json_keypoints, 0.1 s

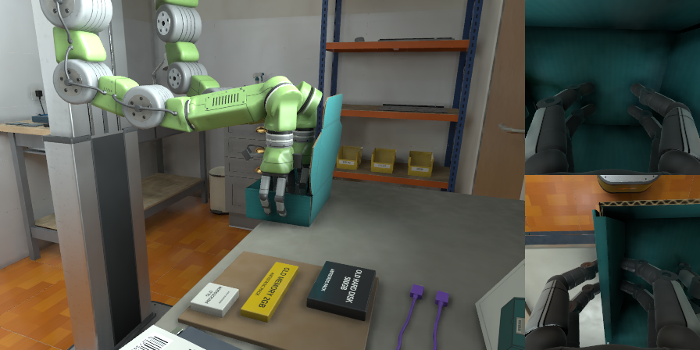R 537 -115 881, 0 0 -100, -1 100 0, 18, tips 19 -17 144, 18 18 144, -18 18 144, -18 -16 144. L 551 32 867, 1 -1 -100, -1 100 -1, 50, tips 18 33 146, 18 -33 146, -18 -33 147, -18 32 146. Base. Camera 806 -889 1189, -36 90 -27, 93 37 1
{"right": {"points": [537.4, -115.4, 1001.0, 537.5, -134.2, 880.9, 537.1, -96.1, 881.0], "thumb": [18.8, -16.6, 144.1], "index": [18.4, 17.6, 143.7], "middle": [-18.4, 17.7, 143.7], "ring": [-18.4, -16.4, 143.7]}, "left": {"points": [549.9, 33.5, 987.5, 551.1, 67.4, 867.1, 551.9, -2.7, 867.8], "thumb": [18.3, 33.1, 146.1], "index": [18.4, -33.1, 146.5], "middle": [-18.4, -33.3, 146.8], "ring": [-18.4, 32.1, 146.3]}, "base": [0.0, 0.0, 0.000]}

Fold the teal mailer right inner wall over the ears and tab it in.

{"right": {"points": [538.4, -118.1, 996.5, 537.6, -129.7, 876.5, 537.4, -106.5, 876.5], "thumb": [18.8, -3.9, 138.3], "index": [18.4, -3.4, 135.7], "middle": [-18.4, -1.4, 136.7], "ring": [-18.4, 5.6, 134.7]}, "left": {"points": [548.4, 33.8, 974.8, 548.3, 73.3, 855.0, 549.4, -4.8, 854.7], "thumb": [18.3, 33.2, 146.1], "index": [18.4, -40.5, 148.5], "middle": [-18.4, -32.6, 146.9], "ring": [-18.4, 36.7, 147.5]}, "base": [0.0, -0.1, 0.000]}
